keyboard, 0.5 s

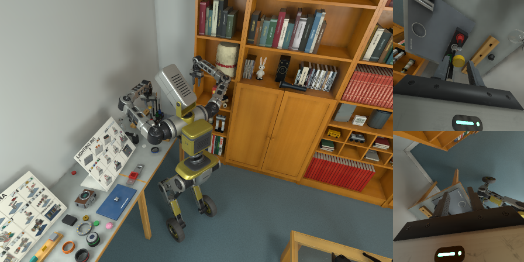R 28 914 1789, 0 100 0, 82 0 -57, 42. L -336 1005 1574, 1 98 18, -100 0 7, 42. Base. Camera 1227, 2 62 78, 100 -3 0

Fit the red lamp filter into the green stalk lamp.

L> d9 r21 s15 k3
